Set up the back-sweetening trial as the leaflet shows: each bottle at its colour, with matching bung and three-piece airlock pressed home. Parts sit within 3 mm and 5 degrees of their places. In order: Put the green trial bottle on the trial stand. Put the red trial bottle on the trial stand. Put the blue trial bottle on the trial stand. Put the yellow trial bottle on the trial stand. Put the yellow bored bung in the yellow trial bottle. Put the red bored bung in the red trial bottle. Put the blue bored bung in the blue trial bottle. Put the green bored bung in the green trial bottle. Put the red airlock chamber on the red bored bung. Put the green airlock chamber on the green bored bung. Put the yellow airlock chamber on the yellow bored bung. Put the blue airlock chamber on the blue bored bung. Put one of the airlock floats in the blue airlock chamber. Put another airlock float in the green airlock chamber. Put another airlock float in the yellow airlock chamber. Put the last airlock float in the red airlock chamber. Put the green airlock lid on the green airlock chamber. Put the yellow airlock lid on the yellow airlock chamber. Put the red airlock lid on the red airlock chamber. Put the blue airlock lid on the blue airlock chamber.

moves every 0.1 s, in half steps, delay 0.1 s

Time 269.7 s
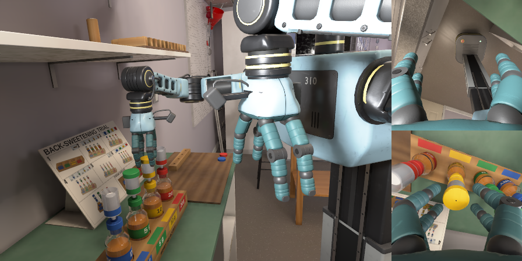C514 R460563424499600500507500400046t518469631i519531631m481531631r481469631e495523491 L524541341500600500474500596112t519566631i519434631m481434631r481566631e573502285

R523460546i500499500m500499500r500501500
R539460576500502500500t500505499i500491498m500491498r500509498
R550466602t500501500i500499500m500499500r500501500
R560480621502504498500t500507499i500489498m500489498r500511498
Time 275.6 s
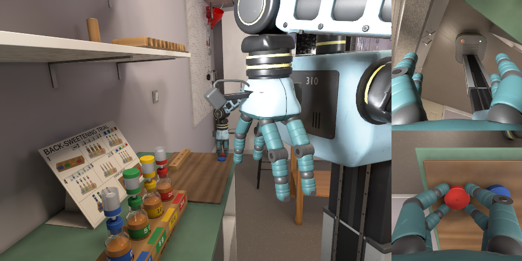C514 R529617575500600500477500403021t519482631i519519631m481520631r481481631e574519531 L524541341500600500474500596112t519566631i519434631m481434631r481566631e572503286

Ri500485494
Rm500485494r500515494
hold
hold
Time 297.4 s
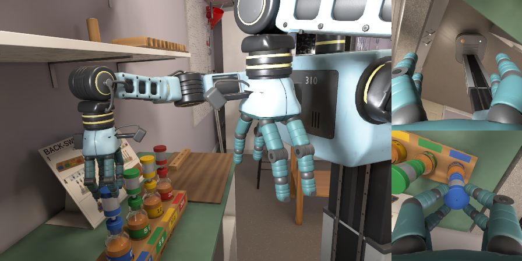C514 R449562378499600499507499400021t518482630i519518630m481518630r481482630e493519441 L524541341500600500474500596112t519566631i519434631m481434631r481566631e573502285

R501516504i502485494m502485494r502515494
R501516504i502485494m502485494r502516494
Rt500508498i502486495m502485495r502515495
R498508502t500504499i501493498m501493498r501507498
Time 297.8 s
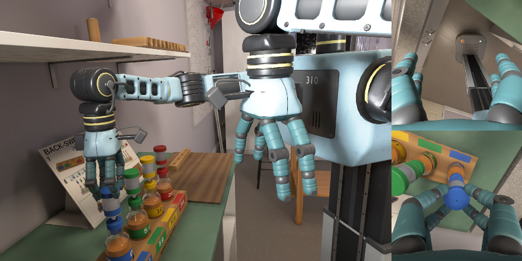C514 R449563378498600499507499400020t518482630i519518630m481518630r481482630e493519441 L524541341500600500474500596112t519566631i519434631m481434631r481566631e573502285

R498500502t500499500i500501500m500501500r500499500
R500498502t500498500i500502500m500503500r500498500
R501498504t500496500i500504500m500504500r500496500
Rt500489500i500511500m500511500r500489500
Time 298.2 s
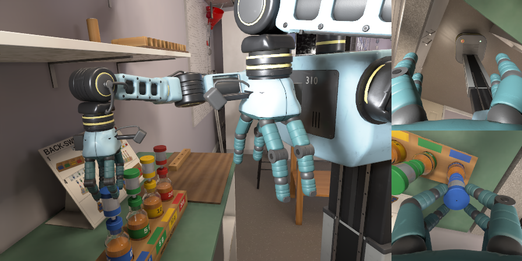C514 R449563378499600499507499400025t519479631i519520630m481520630r481480630e493519440 L524541341500600500474500596112t519566631i519434631m481434631r481566631e572502285

Rt500488501i500513501m500512501r500487501
Rt500492501i500509501m500508501r500491501
Rt500498500i500503500r500497500
Ri500500501
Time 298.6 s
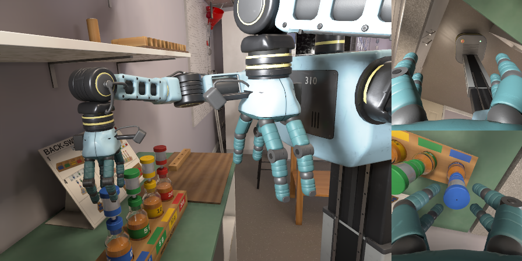C514 R449563378499600499507499400047t519468631i519531631m481531631r481469631e493519441 L524541341500600500474500596112t519566631i519434631m481434631r481566631e573502285

hold
hold
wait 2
R503498506i500500499
R505498507
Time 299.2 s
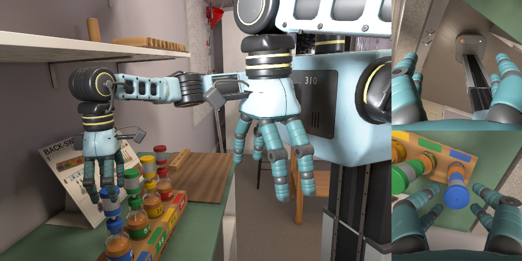C514 R449563378499600499507499400046t519469631i519531632m481531631r481469631e493519441 L524541341500600500474500596112t519566631i519434631m481434631r481566631e573502285

hold
hold
hold
R503500504
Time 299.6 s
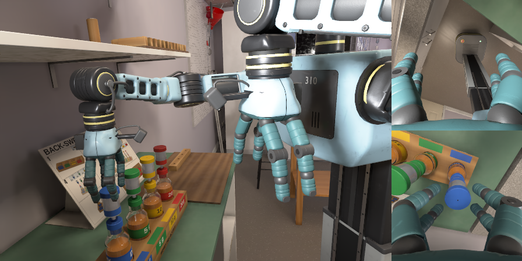C514 R449563378499600499507499400046t519469631i519531631m481531631r481469631e493519442 L524541341500600500474500596112t519566631i519434631m481434631r481566631e573502285

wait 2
R503490504
R503480506t500496500i500504500m500504500r500496500
R510470522t500484500i500516500m500516500r500484500
R519464547t500479500i500522500m500522500r500478500
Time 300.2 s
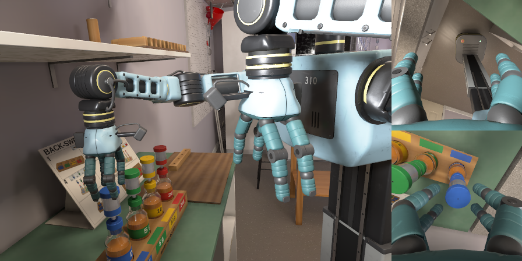C514 R449561379499600499507499400050t519467631i519533631m481533631r481467631e493519442 L524541341500600500474500596112t519566631i519434631m481434631r481566631e573502285

R532460581r500482500
R541458608i500510500e478498620
R549460625e488480637 Le498500500
R552462633m500501500e502458646
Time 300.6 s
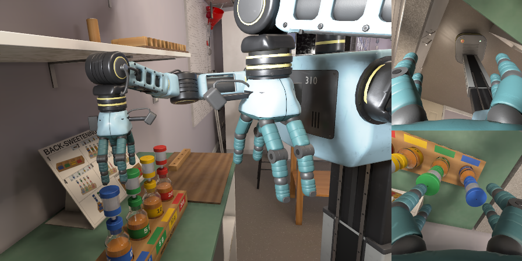C514 R454555391498600498507499400089t519448631i519552631m481552631r481448631e490519455 L524541341500600500474500596112t519566631i519434631m481434631r481566631e573502285

R557466636e513454642
R557468638e527464639
R557474638503500495500e535484630
R555482638
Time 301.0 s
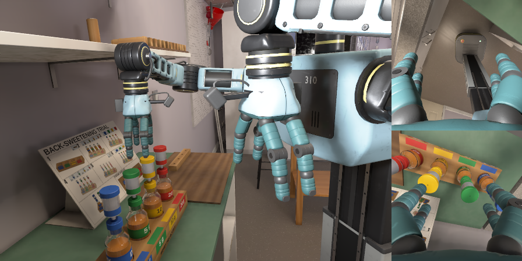C514 R462549412497600498507498400090t519447631i519553631m481553631r481447631e491512480 L524541341500600500474500596112t519566631i519434631m481434631r481566631e573502285

R553492638
R554500640
R554508640
R554512640503500495500
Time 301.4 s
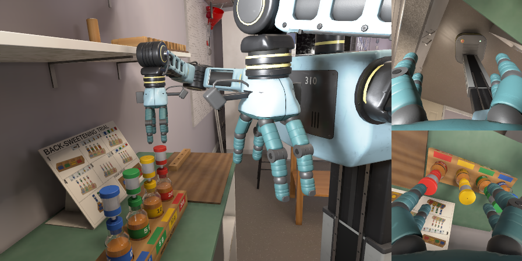C514 R470548434498600499507499400090t519447631i519553631m481553631r481447631e500513500 L524541341500600500474500596112t519566631i519434631m481434631r481566631e573502285

R553512638
R553508638
R555504638
R555502638
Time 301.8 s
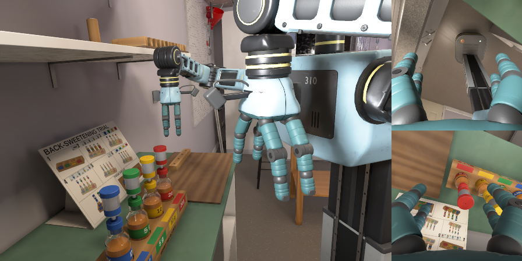C514 R479550457499600499507499400090t519447631i519553631m481553631r481447631e516515518 L524541342500600500474500596112t519566631i519434631m481434631r481566631e573502285

R555504638
R555508636
R552514631
R550518621
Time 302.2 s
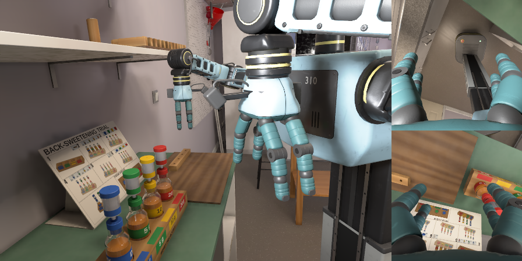C514 R487551479499600499507499400090t519447631i519553631m481553631r481447631e538516530 L524541342500600500474500596112t519566631i519434631m481434631r481566631e573502285

R542518604
R537516585
R526510558
hold
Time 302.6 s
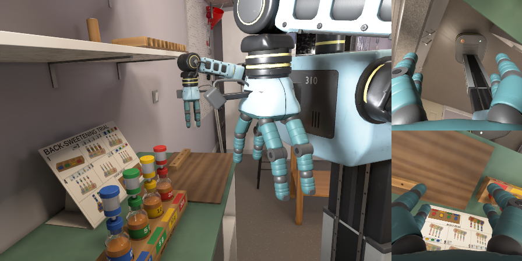C514 R494554496499600499507499400090t519447631i519553631m481553631r481447631e557516533 L524541342500600500474500596112t519566631i519434631m481434631r481566631e572502285

hold
R503500504
hold
hold
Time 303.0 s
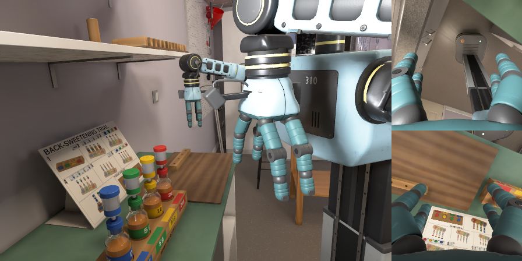C514 R494554498500600500507500400090t519447631i519553631m481553631r481447631e561516533 L523541342500600500474500596112t519566631i519434631m481434631r481566631e572502286

hold
hold
hold
hold
